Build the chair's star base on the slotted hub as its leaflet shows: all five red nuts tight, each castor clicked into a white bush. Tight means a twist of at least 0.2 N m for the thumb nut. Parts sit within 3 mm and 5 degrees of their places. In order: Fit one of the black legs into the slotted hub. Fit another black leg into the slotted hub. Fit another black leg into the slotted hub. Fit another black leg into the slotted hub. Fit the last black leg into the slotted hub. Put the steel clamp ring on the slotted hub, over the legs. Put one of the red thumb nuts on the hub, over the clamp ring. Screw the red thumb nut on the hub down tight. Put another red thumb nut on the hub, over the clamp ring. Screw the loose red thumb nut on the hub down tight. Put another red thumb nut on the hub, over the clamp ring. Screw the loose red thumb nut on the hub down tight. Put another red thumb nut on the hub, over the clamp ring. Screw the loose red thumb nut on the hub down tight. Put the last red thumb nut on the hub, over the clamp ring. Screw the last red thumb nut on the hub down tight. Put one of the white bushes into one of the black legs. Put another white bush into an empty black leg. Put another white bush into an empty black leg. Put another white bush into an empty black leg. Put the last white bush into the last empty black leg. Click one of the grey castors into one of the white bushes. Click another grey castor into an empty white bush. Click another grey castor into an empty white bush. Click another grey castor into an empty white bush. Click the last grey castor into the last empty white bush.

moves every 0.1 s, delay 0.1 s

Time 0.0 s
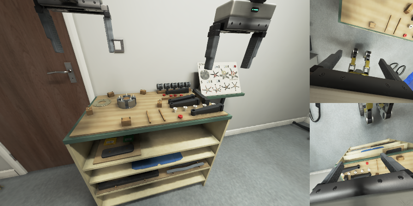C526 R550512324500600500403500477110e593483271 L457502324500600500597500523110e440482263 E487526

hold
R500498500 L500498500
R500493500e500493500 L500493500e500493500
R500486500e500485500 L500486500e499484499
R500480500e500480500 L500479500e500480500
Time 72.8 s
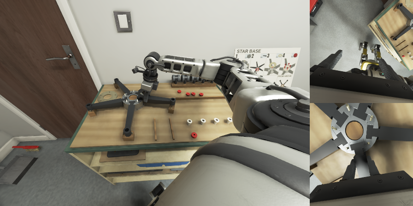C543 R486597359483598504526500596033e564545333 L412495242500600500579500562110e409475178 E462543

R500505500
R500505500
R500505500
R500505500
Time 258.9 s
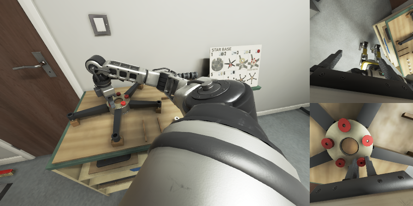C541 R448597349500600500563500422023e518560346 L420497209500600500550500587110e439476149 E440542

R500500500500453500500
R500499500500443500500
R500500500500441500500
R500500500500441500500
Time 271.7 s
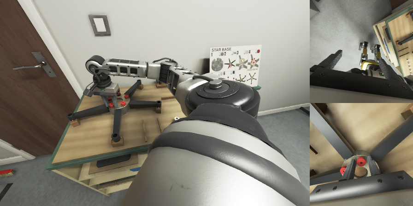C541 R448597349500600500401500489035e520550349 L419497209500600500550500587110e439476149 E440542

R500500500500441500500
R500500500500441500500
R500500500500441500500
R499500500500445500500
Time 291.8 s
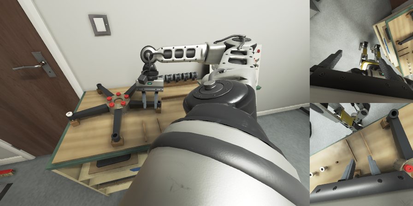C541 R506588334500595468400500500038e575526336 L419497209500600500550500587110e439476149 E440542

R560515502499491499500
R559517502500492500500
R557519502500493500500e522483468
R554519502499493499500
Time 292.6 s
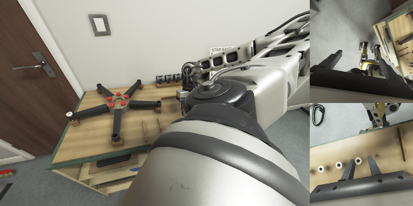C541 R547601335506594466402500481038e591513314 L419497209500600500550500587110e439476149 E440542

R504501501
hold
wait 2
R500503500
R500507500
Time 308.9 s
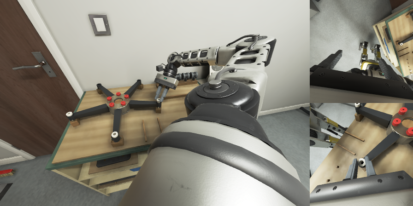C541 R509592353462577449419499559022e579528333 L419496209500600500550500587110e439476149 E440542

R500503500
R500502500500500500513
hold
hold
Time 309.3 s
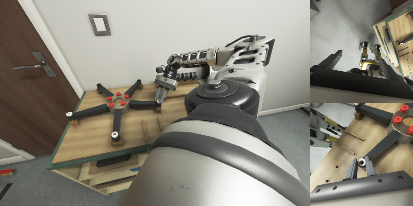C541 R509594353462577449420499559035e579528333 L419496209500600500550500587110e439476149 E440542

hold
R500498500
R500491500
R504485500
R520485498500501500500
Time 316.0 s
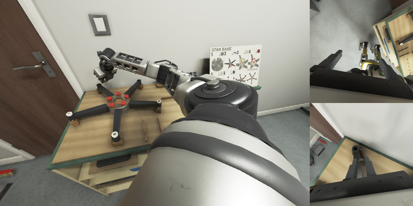C541 R422586394452579539563500577022e515553348 L419496209500600500550500587110e439476149 E440542

R488501503
hold
R500500501500500500500
R501500500
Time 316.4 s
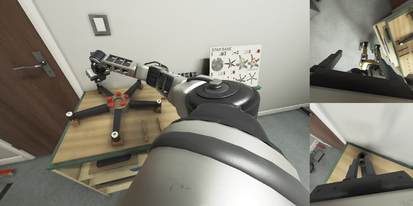C541 R415587395453577543567500574022e507553345 L419496209500600500550500587110e439476149 E440542

hold
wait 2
R497501502503500497500
R493501504507500493500
R488502506511500489500
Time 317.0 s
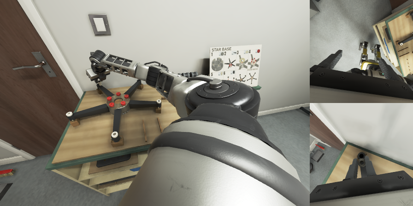C541 R414587395454577544567497574022e506553345 L419496209500600500550500587110e439476149 E440542

R487502508513500488500
R489501507511500490500
R493501506508500493500
R496503503505501496500
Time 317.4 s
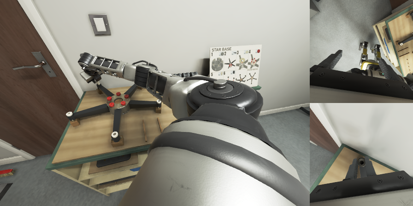C541 R409588399467575558565473571022e493550340 L419496209500600500550500587110e439476149 E440542

R498504501
R499503499
R499501498
R498501497
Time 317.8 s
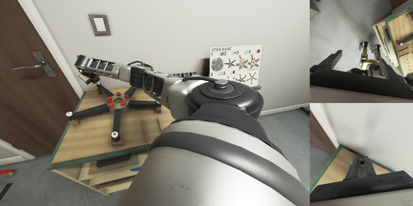C541 R408589399470574560565469570022e492550339 L419496209500600500550500587110e439476149 E440542

hold
R499501499496499503500
R500502500492499507500
R502502501490500510500
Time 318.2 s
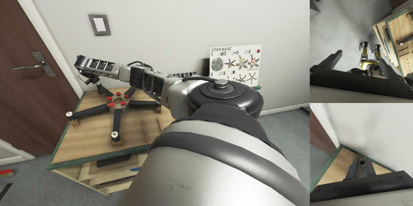C541 R408589399468574559565472571022e492550339 L419496209500600500550500587110e439476149 E440542

R502502502489500510500
R502502503489500509500
R502503503491500508500
R502502502495500505500
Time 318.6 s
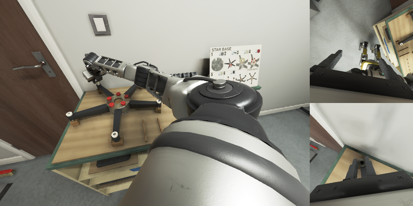C541 R409590400457577547567493574022e496552341 L419496209500600500550500587110e439476149 E440542

R502502501
hold
hold
hold
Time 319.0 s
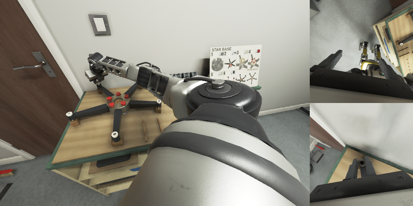C541 R409591400454577543567499574022e498552342 L419496209500600500550500587110e439476149 E440542

hold
hold
R501500501
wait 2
R501504501
R501507501
R501508500
R501506500
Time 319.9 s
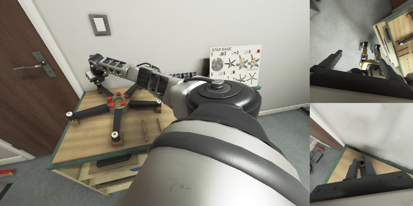C541 R409592400453577543567499574022e498553342 L419496209500600500550500587110e439476149 E440542

hold
R501502501500500499513
hold
R500500500500500500500
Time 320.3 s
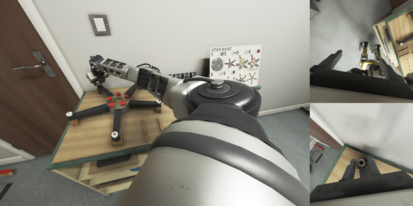C541 R410594400454578543567499574035e498553342 L419496209500600500550500587110e439476149 E440542

hold
R499498500
R500490499
R505482498499501500500
R524481494495507500500
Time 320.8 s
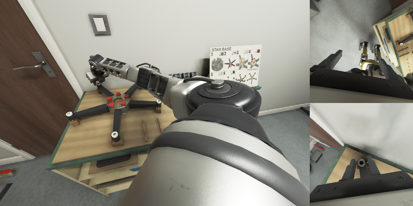C541 R410591400454578543568499574035e499552343 L419496209500600500550500587110e439476149 E440542

R543485488490512500500
R556489485487516500500
R560490484486518499503
R562491483486519499500
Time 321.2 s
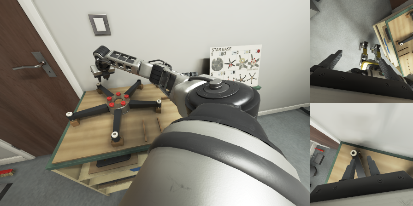C541 R429584395462583540580509559035e519552349 L419496209500600500550500587110e439476149 E440542

R562492483486520498500
R563494483486522498500
R563496482486524497500
R564497482487526496500
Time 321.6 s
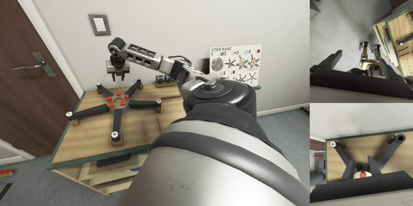C541 R456581387475591532595516528038e539548350 L419496209500600500550500587110e439476149 E440542

R564497482487527495500
R564498482488529495500
R564499482489530494500
R564499482490532493500
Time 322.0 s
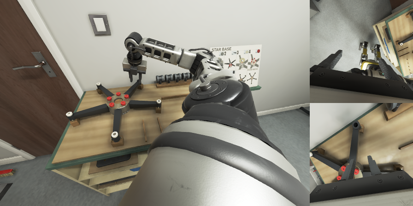C541 R480580381490597524599512491038e554541347 L419496209500600500550500587110e439476149 E440542

R565499482491533492500
R565501482493533490500e533470480
R565502481495532489500e529472478
R564503481496531489500e527474476
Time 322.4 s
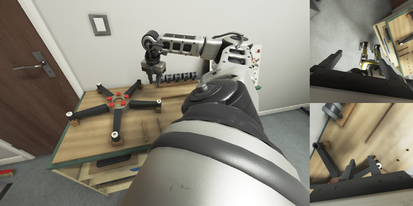C541 R508580373511599512583498445038e570527340 L419496209500600500550500587110e439476149 E440542

R564505482498531489500
R563508483500530489500
R563510482501528488500
R562511482502526488500
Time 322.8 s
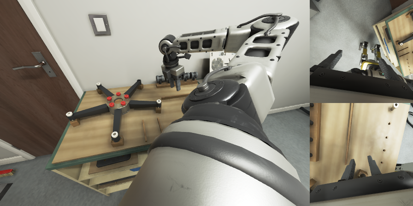C541 R540583364531595499544485411038e582512325 L419496209500600500550500587110e439476149 E440542

R561513483503524488500e511483478
R560515484503522487500e509486481
R560516484504521487500e505488485
R559517484505520488500e504490487
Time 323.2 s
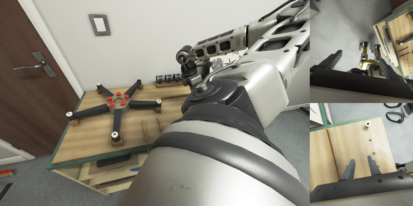C541 R566589356546588489506484401038e586506317 L419497209500600500550500587110e439477149 E440542

R558519484506519488500e502493492
R555520485506517488500e500496497
R550519487506514489500e500499499
R538514490504510492500e500502501
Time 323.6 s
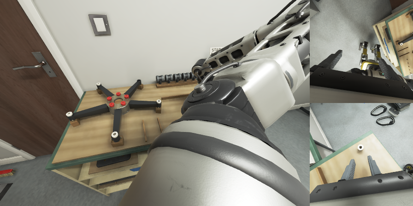C541 R589596350556581483479493402038e587504314 L419497209500600500550500587110e439476149 E440542

R525509493503507495500
R512505496
hold
hold
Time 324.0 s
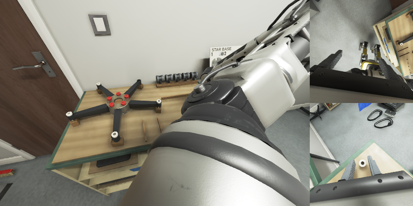C541 R601601346561577480468500405038e587504315 L419496209500600500550500587110e439476149 E440542

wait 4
R499500500
hold
R499500500
hold
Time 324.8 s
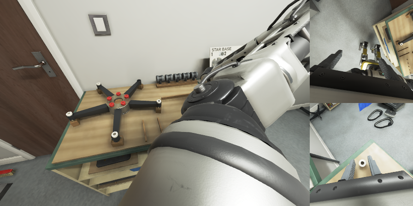C541 R600601347561577480469500405038e587504315 L419496209500600500550500587110e439476149 E440542

hold
R500504500500500499500
R500507500
R500508500
R500507500
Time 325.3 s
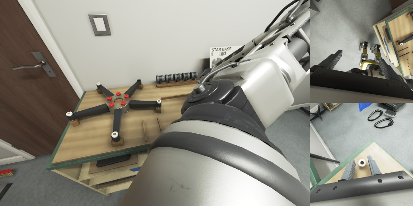C541 R600603347562576480468500405038e586505316 L419496209500600500550500587110e439476149 E440542

R500506500
R500504500
hold
hold
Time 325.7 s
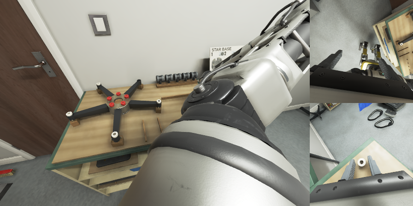C541 R600605346561576480468500405038e586506317 L419496209500600500550500587110e439476149 E440542

R500500500500500500462
hold
hold
R500500500
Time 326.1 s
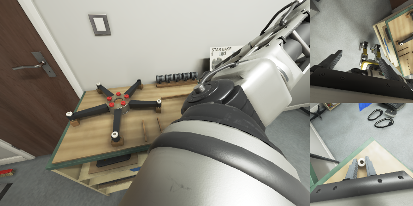C541 R600605347561576480469500405022e586506317 L419496209500600500550500587110e439476149 E440542

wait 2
R499490500
R496480502500499501500
R481475509500495503500
R464475517499491504500e500496497
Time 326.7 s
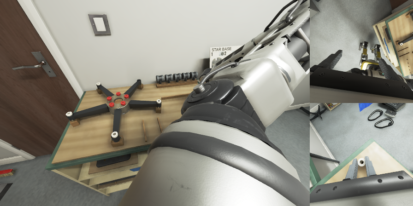C541 R599599347561577481470500405022e586503314 L419496209500600500550500587110e439476149 E440542

R453477522499488505500e499502503
R448479525499486506500e497505509
R445481526499484506500e494508514
R444483527500483505500e492511518
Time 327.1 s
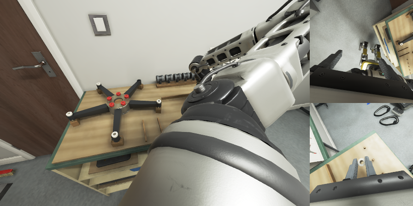C541 R581590356558581490486497401022e586503316 L419496209500600500550500587110e439476149 E440542

R444487527500481505500e490515522
R444490527500479505500e487518525
R443494528501478504500e485522527
R442496528502477503500e482527528
